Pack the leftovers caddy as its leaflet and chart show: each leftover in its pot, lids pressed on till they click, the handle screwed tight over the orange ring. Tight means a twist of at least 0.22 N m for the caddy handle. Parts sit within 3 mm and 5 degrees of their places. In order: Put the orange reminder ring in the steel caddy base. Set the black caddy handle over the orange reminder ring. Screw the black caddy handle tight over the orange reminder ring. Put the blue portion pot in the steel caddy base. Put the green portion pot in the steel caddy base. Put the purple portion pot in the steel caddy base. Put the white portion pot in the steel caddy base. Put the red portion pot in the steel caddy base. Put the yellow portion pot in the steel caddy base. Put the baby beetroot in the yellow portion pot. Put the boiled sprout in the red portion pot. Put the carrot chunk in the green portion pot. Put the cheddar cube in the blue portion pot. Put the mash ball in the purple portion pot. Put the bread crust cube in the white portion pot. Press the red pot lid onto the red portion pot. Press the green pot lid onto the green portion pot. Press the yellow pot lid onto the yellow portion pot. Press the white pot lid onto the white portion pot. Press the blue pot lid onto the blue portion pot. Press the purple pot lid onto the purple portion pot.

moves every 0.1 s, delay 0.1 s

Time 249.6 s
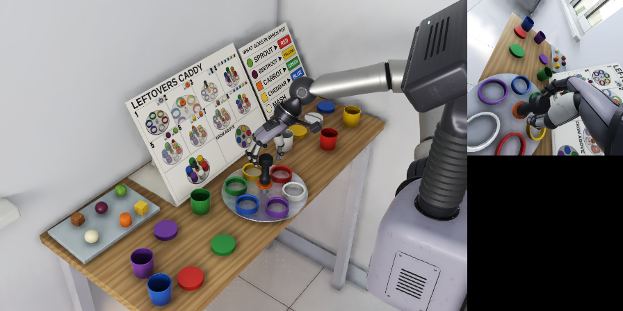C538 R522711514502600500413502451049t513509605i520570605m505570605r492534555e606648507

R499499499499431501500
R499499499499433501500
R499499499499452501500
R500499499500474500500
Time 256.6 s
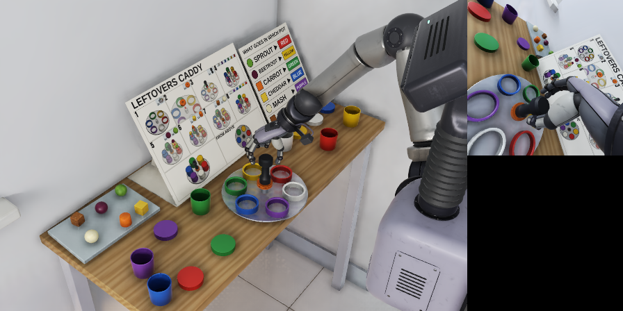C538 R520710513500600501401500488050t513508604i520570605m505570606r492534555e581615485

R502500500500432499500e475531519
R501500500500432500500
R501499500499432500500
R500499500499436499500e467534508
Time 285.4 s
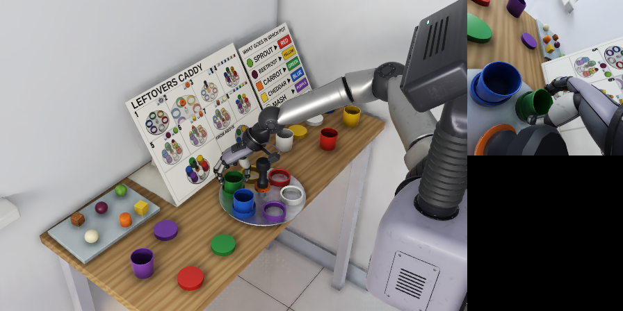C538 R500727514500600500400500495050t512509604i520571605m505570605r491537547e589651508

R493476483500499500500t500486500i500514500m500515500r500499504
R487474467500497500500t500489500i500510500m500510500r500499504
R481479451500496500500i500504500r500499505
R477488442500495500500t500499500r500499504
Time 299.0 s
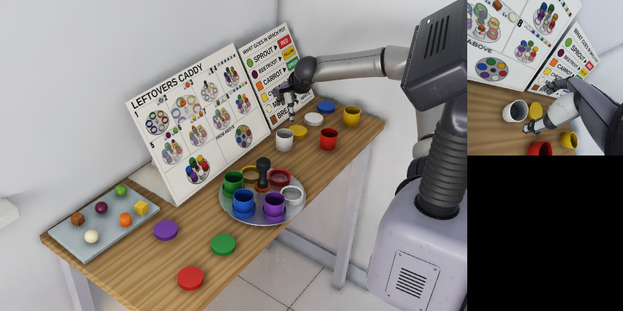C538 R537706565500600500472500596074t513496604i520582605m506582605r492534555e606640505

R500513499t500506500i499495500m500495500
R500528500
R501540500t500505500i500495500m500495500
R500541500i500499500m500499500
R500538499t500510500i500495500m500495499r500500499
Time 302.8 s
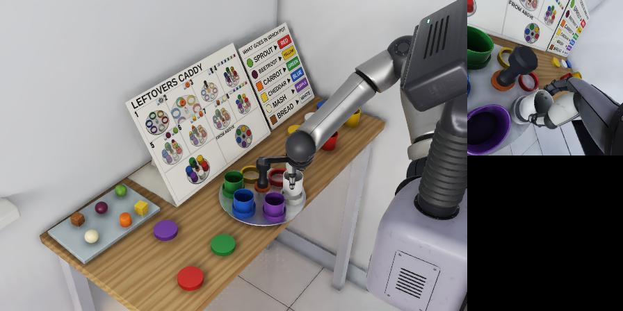C538 R538721507500600500514500599043t513512605i520567605m505568605r492536547e592632501

hold
R499503499
R499506499e500507504
R500509499e498507503
R500511500
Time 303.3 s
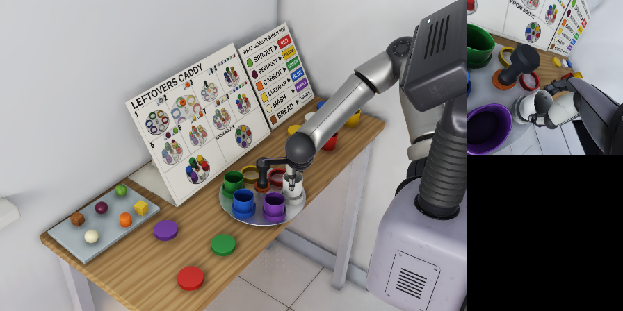C538 R538723507500600500514500599043t513512605i520567605m505568605r492536547e592634502

R500511500
R500510499
R500508499
R500507499
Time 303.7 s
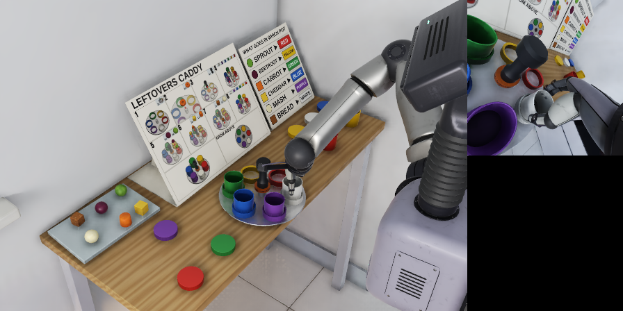C538 R538727507500600500514500599043t513512605i520567605m505568605r492536547e590635502

hold
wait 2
R500500499t501518497i499491499m500491498
R500499499t500499500i500499500m500499500
Rt500499500i500502500m500501500
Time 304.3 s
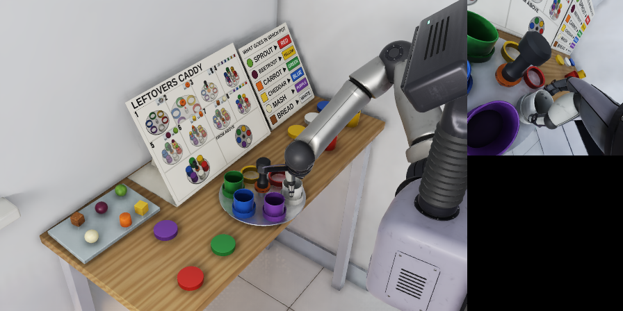C538 R538728508500600500514500599044t513511605i520567605m505568605r492536547e589635502

R500498499t500498500i500503500m500503500
R500491499t500498500i500504500m500504500
R501482500t500492499i500507500m500508500r500499502
R504467506500502500500t500486499i500513500m500514500r500499504
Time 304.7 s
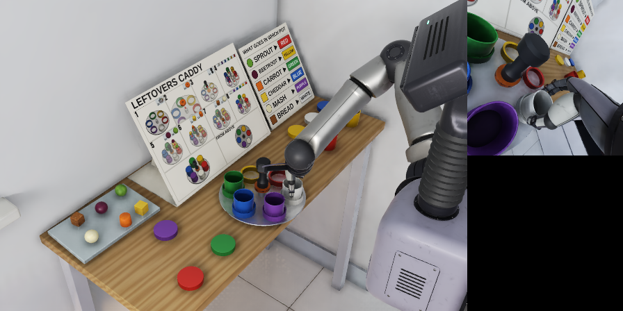C538 R538726508500600500514500599051t512508605i520571605m505571605r492536547e590635502

R509457515500506500500t500489500i500510500m500510500r500499504e534489497
R517460530500511500500m500505500r500499505
R525472544500515500500t500499500r500499504
R530486554500519500500
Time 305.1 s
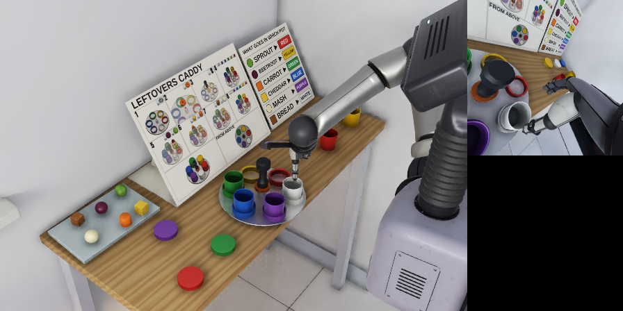C538 R542713514500600500522500597074t512496604i520582606m505582605r492534553e600632501

R531494558500521500500r500500502e526514504
R532498558500522500500e519515504
R533500559501523500500e514514504
R533500559501523499500e506512504
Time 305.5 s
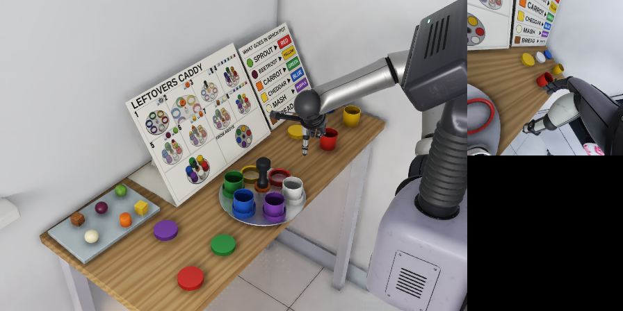C538 R553711535499600499546501589074t512496604i520582606m505582605r492534555e610636502

R533500559501522499500
R532502558501520499500
R531507556501517500500
R525517544501512500500
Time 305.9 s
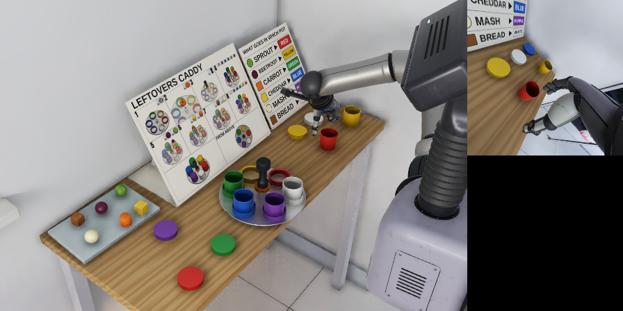C538 R566712558500600499569501572074t512496604i520582606m505582605r492534555e610640504

R517526530501507500500e489515507
R508525515e491514506
R503517506
R500508501
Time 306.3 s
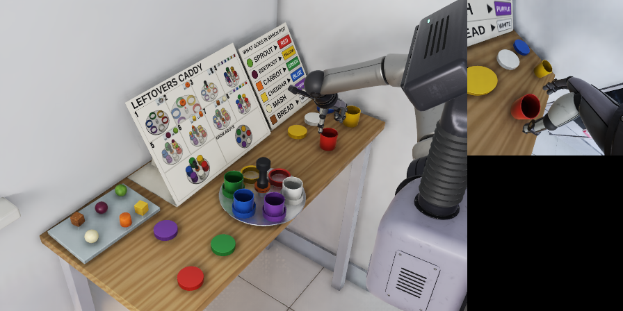C538 R570720566500600499573501568074t512496604i520582606m505582605r492534555e607644506

hold
hold
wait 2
R501511498t500510500i500492500m500492500
R501521498t500514500i500489500m500488500
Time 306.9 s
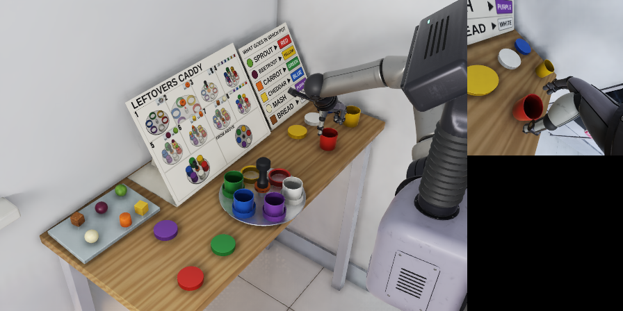C538 R570721566500600500573500568073t512496604i520582606m505582605r492534555e606645506

R501524499t500513500i500489500m500488500
R500518500t500512500i500489500m500488500
R500509499t500505500i500491500m500495500
Rt501501500i500501500m501500500
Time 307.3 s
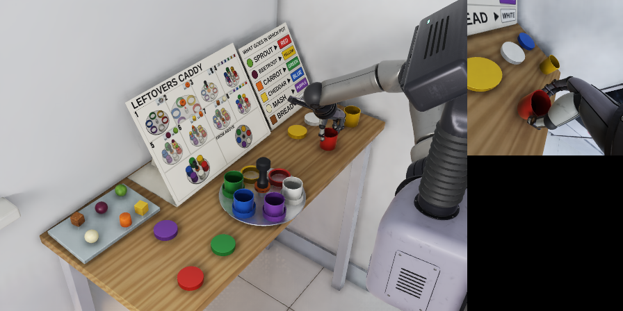C538 R570729566500600500573500568046t512510604i520569606m505568605r492534555e604647507

Rt502514498i499496499m500496498r500500499
R500499499t502527494i499490498m500489497r500500497
R499493498t503535490i498483497m499484495
R496485495t503533491
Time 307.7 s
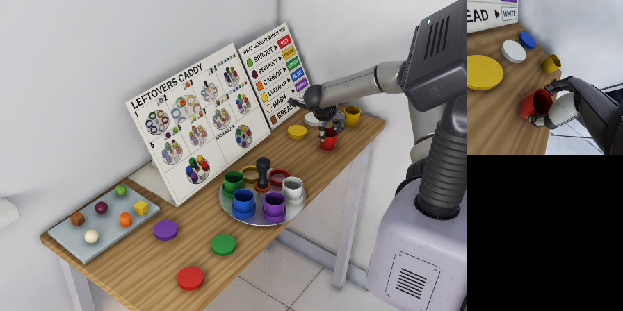C538 R570729566500600500573500568044t513512604i520569605m505568605r492534554e604647507

R487476486500498500500t503534490i498481497m500482496r500500498
R477472476500495500500r500500498e503487496
R467476465500493500500r500500498e498486496
R462482459500492500500e491486496
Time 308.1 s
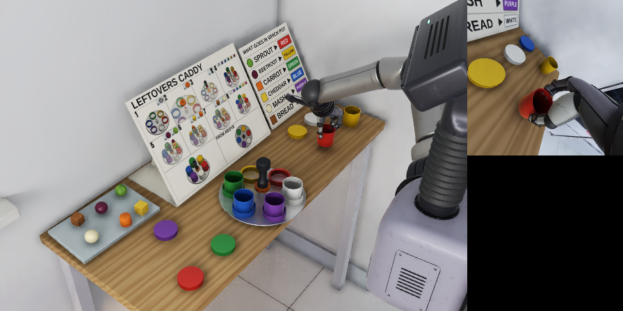C538 R565722561500600500571500571043t513512604i520568605m505567605r492534551e605643506

R458490456500491500500r500500498e483486496
R457494455500491500500e478488496
R457498454500491500500e473489496
R457499454500491500500t503535489r500501498e470490495
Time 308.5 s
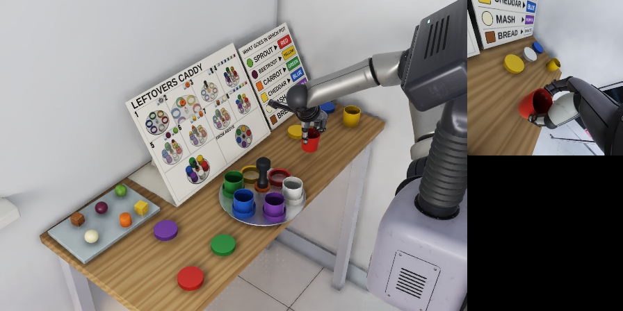C538 R553718548500600500564500577043t513512605i520568605m505567605r492534549e600639505

R458501455500491500500e467492494
R460502457500492500500e466494493
R467504464500494500500e471497494
R476505473i499482497r500501499
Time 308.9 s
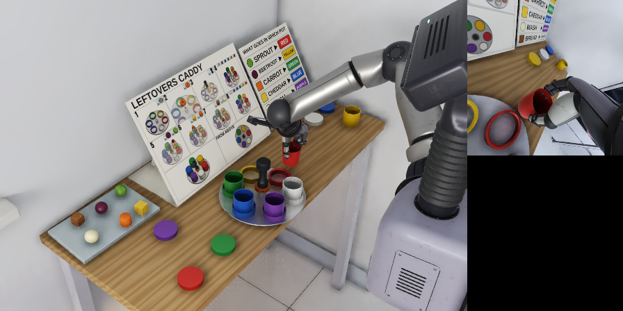C538 R538719533500600501556499583043t513512604i520568605m505567605r492535547e589636503

R486506485
R494505493
hold
hold
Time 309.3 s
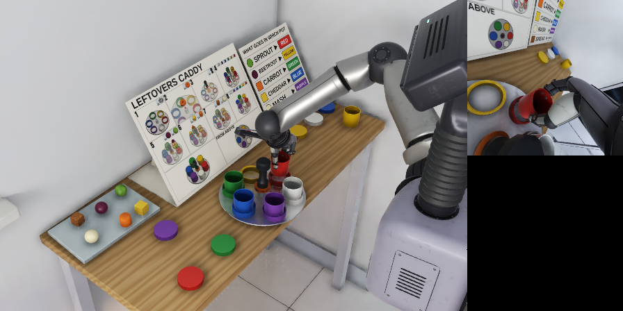C538 R532721526500600501553500585043t512512604i521568605m505567605r492536546e582636501

R500499499
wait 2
R501499498
R501500497
R501502497
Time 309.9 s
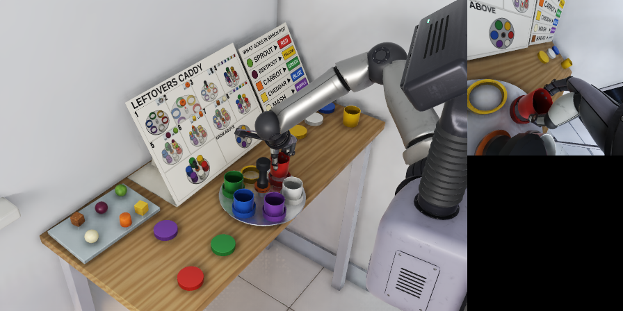C538 R532721526500600500553500585043t512512604i521568605m505567605r492536546e582636501

R500505497
R500509498
R500511499
R501511499
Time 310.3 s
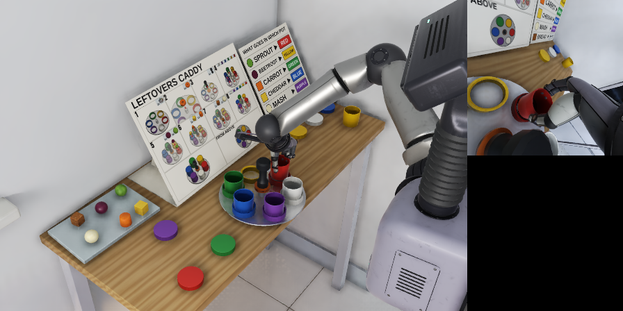C538 R532724525500600500553500585043t512512604i521568605m505567605r492536546e581637501

R500510499
R500508499
R500506499
hold
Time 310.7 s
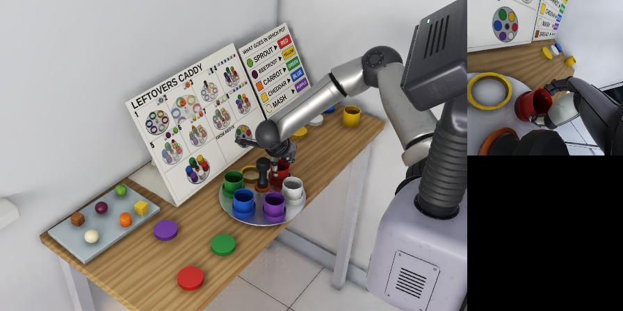C538 R532727525500600500553500585043t512512604i521568605m505567605r492536546e579638502

hold
Rt502527493i498486498m499487497
R500499499t501509499i499495500m500495499
Rt500499500i500501500m500501500
R500498499t500498500i500502500m500502500
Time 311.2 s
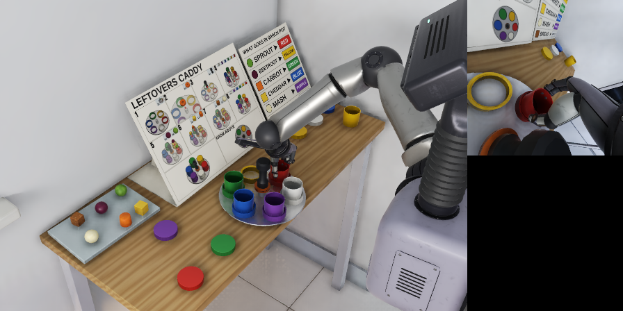C538 R532727525500600500553500585044t513512604i520569605m505568605r492536546e579638502

R500492499t500497500i500503500m500503500
R501484500t500497500i500504500m500504500
R505471504500499500500t500488500i500511500m500511500r500499504e518490500
R511463511t500487500i500512500m500513500r500498506e527489501
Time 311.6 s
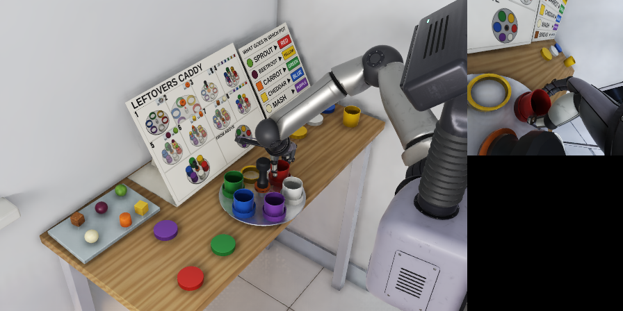C538 R532725525500600500553500585050t512508605i521572605m505571605r492536546e580637501

R521469523i499507500m500509500r500498507e536492503
R532481536t500496500e539499505
R538493544500499500500r500500503e541507507
R541498547e540512507
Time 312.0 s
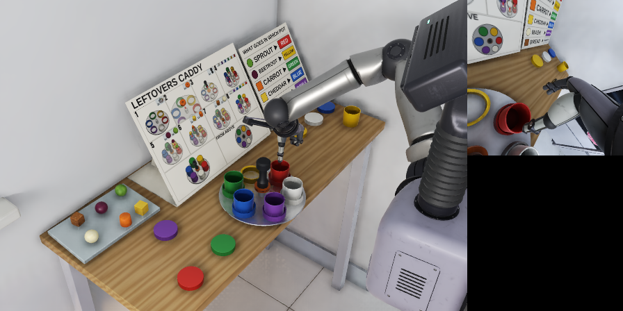C538 R540715534500600500553500585074t512496605i520582606m505582605r492533554e595635503

R541499546500498500500
R541499546r500500501
R541499546
R541500547501499499500e528516502
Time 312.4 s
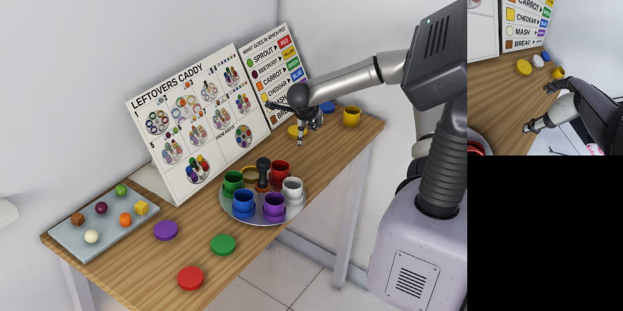C538 R554715551499600499551501586074t512496605i520582606m505582605r492534555e608639504

R541500547501498499500
R541500547
R541499547500498500500
R541499547
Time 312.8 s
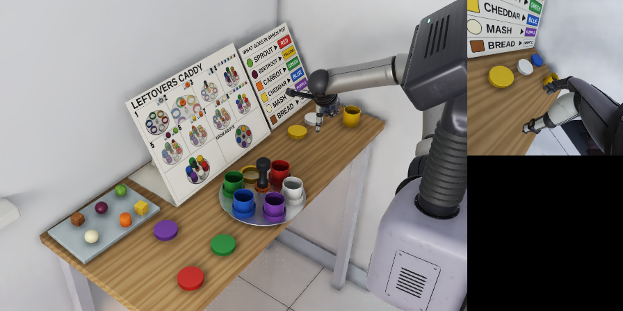C538 R567715566500600500549500587074t512496605i520582606m505582605r492534556e614644505

R541499547e505515503
R541499547501499500500e499516505
R541500547
R539502544
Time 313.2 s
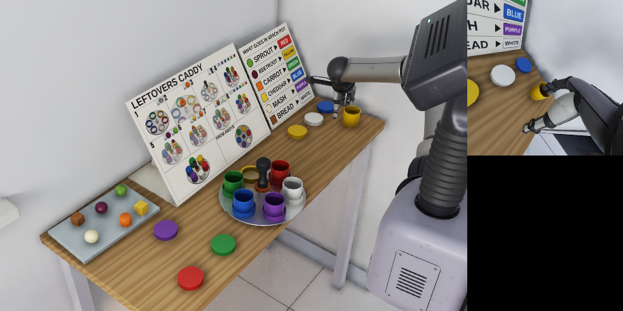C538 R583715585499600499548501588074t512496605i520582606m505582605r492534556e615650506

R530508535501499499500
R519515523
R509516511
R503512503
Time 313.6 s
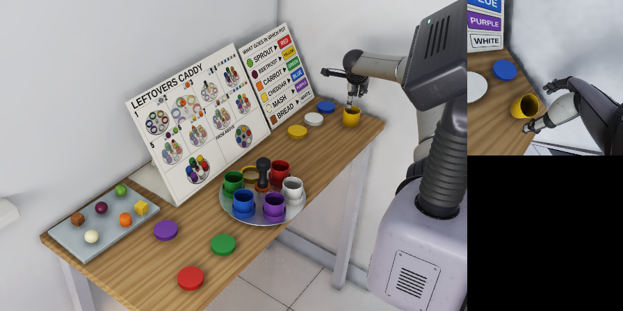C538 R593718596500600499547501588074t512496605i520582606m505582605r492534556e610653508

hold
hold
hold
R499499499
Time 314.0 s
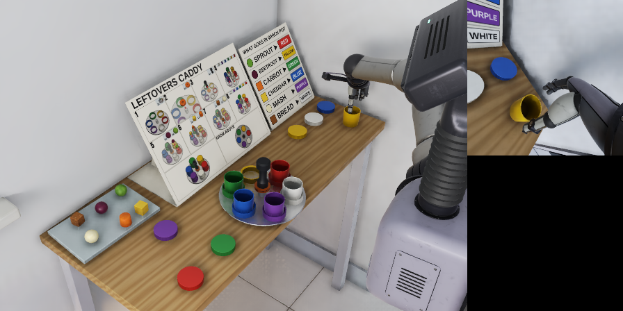C538 R594721597500600500547500588074t512496605i520582606m505582605r492534556e609655508

hold
hold
hold
R499511497t500503500i500497500m500496500
R498522497t500511500i500489500m500488500
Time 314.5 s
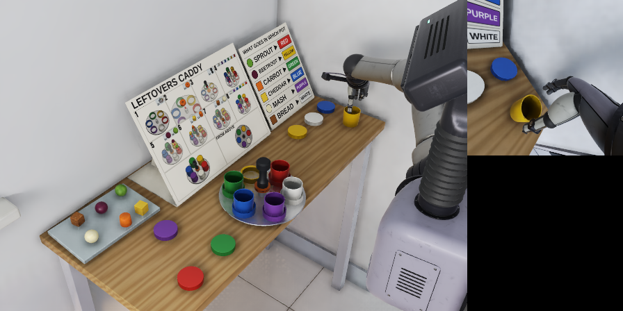C538 R594721598500600500547500588074t512496605i520582606m505582605r492534556e608655508

R497525497i500489500
R498518498t500509500i500490500m500488500
Rt500509500i500490500m500490500
Rt500509500i500496500m500495500
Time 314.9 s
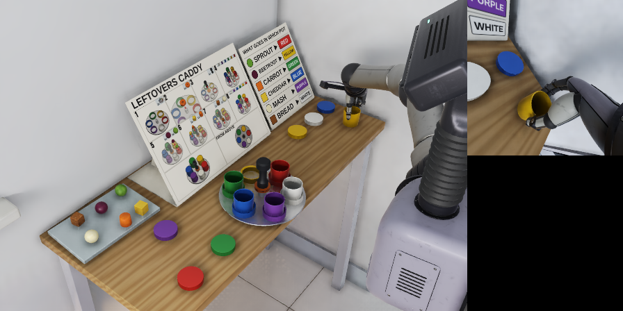C538 R593729597500600499547500588052t512507605i520571606m505570606r492534556e606658509

Rt500497500m500500499
Rt501510499i500495499m500494498r500500499
R498492498t502523496i499488498m500487496r500500497
R494484496t503534491i499484496m500483495
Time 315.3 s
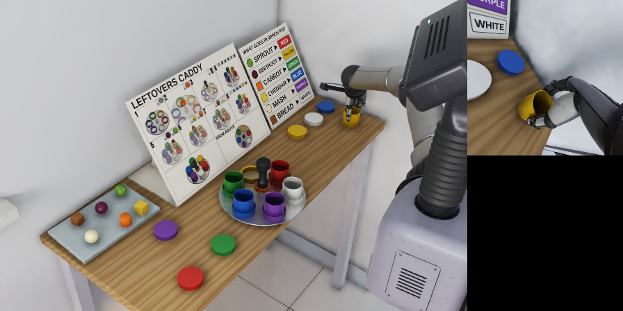C538 R593729597500600500547500588045t513509605i520566605m505566605r492534555e606658509

R481475489
R467472481t502534490i498481496m499481495r500500498e505481496
R454475475r500500498
R446482472500499500500r500500498
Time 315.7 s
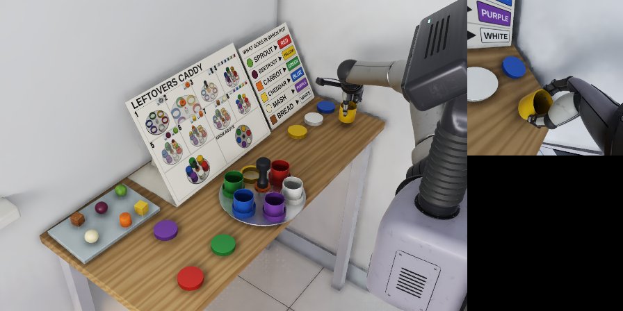C538 R585722593500600500547500588043t513510605i520566605m505565605r492534552e607652508

R443490470
R442495468t503535490r500500498
R442498466t502534491i499483497m500483495
R444499464500499500500e473490497
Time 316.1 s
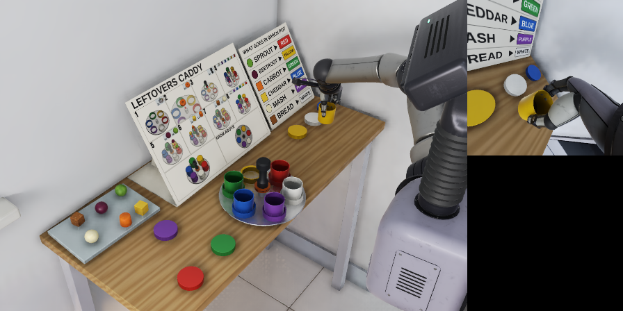C538 R568718585500600500546500589043t513510605i520565605m504565605r492534550e602647507

R445499462t502532492i498484497m500484495r500501498e475492496
R448499459t502530493i498485497m500485495
R450498457500499501500t502528494i498486497m500485496
R452499454t502527494m500486496r500501499
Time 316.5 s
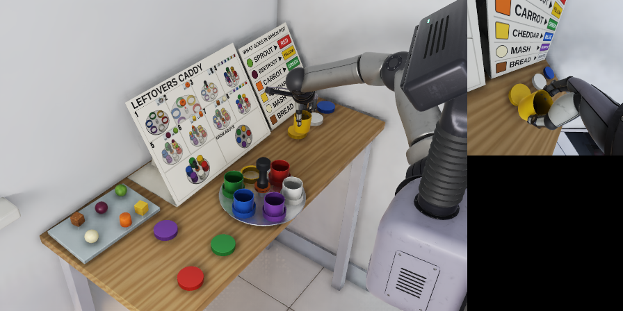C538 R547718570500600500546500589043t512510605i520565605m505565605r492535548e590642505

R455499452500499500500
R457499450r500501499e473492491
R458499448500499500500t502530493i499485497m500485495
R460500447t502533492i499484497m500484495
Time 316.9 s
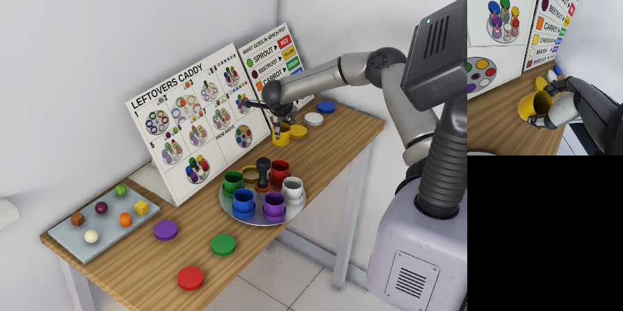C538 R533718556500600501545499589043t512509604i520565605m505565605r492536547e582639503

R461500446m500483495
R463501448499499500500e471497486
R469503456t503532492m500484495e475500488
R477505467e481502491
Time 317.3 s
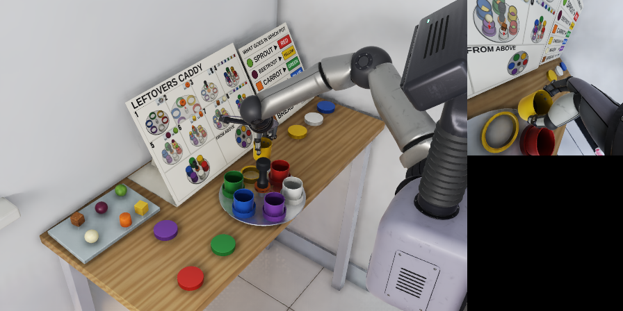C538 R517719535500600500544500590043t512509604i520565605m505565605r492536546e570637497

R487505480t502530493e487503495
R494505490
R498503496
hold
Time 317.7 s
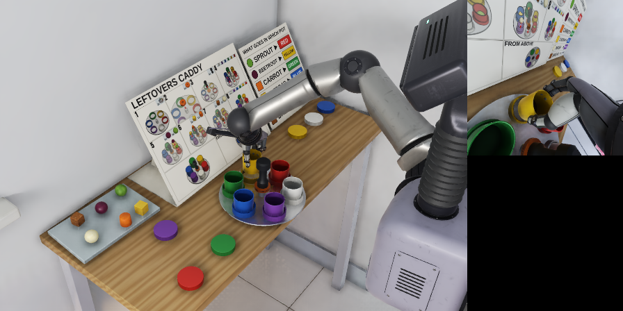C538 R513721529500600500544500590043t512509604i520565605m505565605r492536546e567638496

hold
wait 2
R500499500t503530493i498485497m500485496
R501499501
R501502500
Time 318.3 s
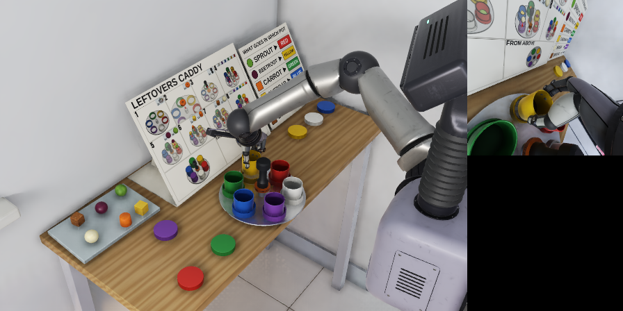C538 R512721529500600500544500590043t512509604i520565605m505565605r492536546e566638496

R501505499
R500509499
R500510499
R500511499
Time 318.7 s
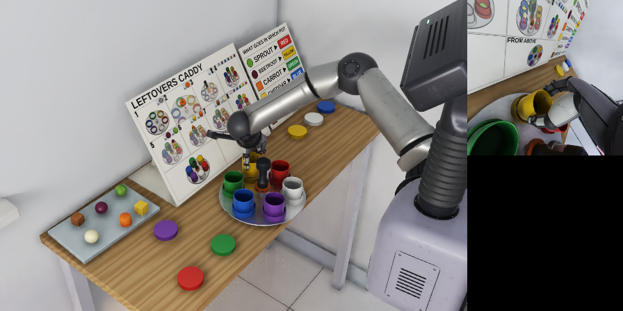C538 R513724529500600500544500590043t513509604i520565605m505565605r492536546e566639496

R500510499
R500508499
R500506499
hold
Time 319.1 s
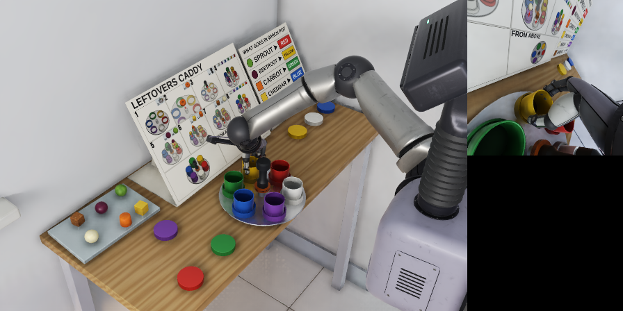C538 R512727529500600500544500590043t513509604i520565605m505565605r492536546e564641496

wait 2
R501499499t501515498i499492499m500492498
Rt499500500i500499500m500499500
Rt500499500i500502500m500501500
R500497498t500498500i500503500m500503500
R500489498500498500500t500498500i500504500m500504500
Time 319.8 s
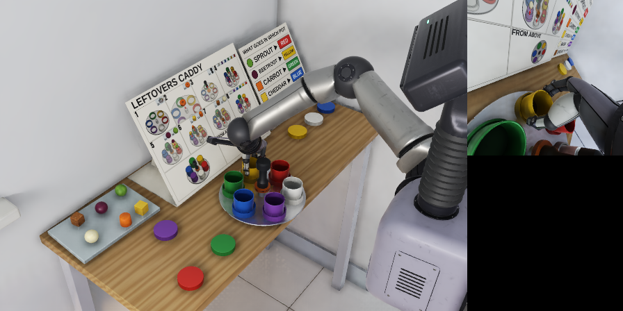C538 R513728529500600500544500590047t512507604i520566605m505565606r492536546e564641496

R499479498501496500500t500495500i500507500m500508500r500499502
R498466497501490500500t500497500i500505500m500506500r500499504e516481500
R496458495500484500500t500499500r500499504e521478500
R493454492500480500500t500502500r500499505e523477500
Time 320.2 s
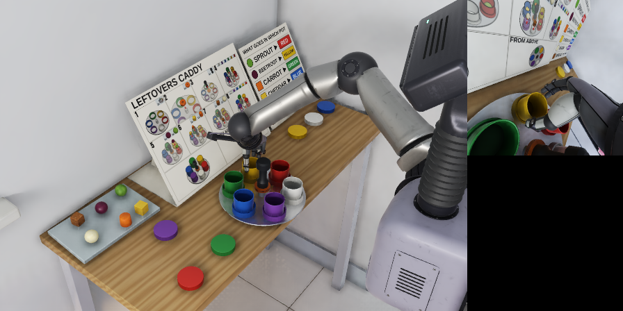C538 R512722529500600500539500592057t512503604i520572606m505573606r492535548e567638496

R490456491500479500500r500499505
R487461488500478500500
R485466486500478500500
R483472483500478500500r500500501
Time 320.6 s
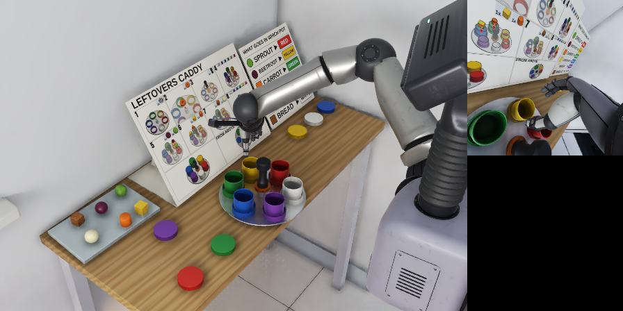C538 R509706526500600500512500599056t512505604i520573605m505573606r492534554e575629495

R480476482500478500500
R478480480500478500500
R477484480500478500500e501497498
R476488478500478500500e499500499
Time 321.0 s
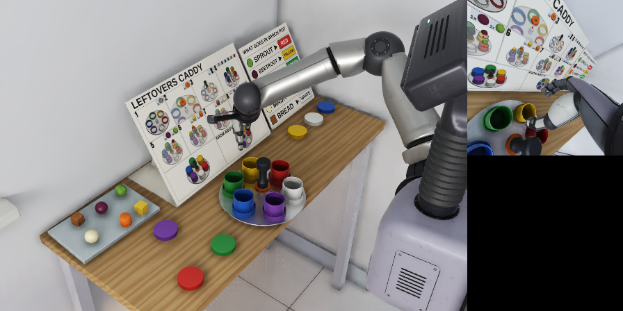C538 R502697520500600500485500599056t512505604i520573605m505573606r492534555e576626493

R476492478500478500500
R475495478500478500500
R475497478500478500500
R475498478500478500500
